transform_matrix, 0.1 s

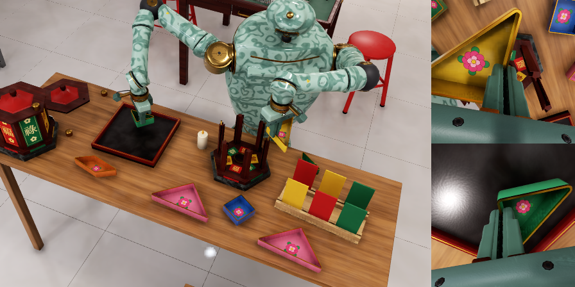R 192 -535 77, 0 1 -100, -93 -37 0, 3. L 459 -77 273, -1 0 -100, 45 -89 0, 3. Base. Camera 1487 -399 1335, -68 8 -73, 7 100 5
right matrix: 0.367 -0.930 -0.002 0.192 -0.930 -0.367 0.011 -0.535 -0.011 -0.002 -1.000 0.077; gripper: 0.003
left matrix: 0.894 0.448 -0.010 0.459 0.448 -0.894 -0.004 -0.077 -0.011 -0.001 -1.000 0.273; gripper: 0.003
base: 0.000 0.000 0.000

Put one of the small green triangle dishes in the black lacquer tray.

right matrix: 0.366 -0.931 -0.002 0.192 -0.931 -0.366 0.009 -0.535 -0.009 -0.001 -1.000 0.064; gripper: 0.000
left matrix: 0.894 0.448 -0.011 0.459 0.448 -0.894 -0.002 -0.077 -0.010 -0.003 -1.000 0.273; gripper: 0.000
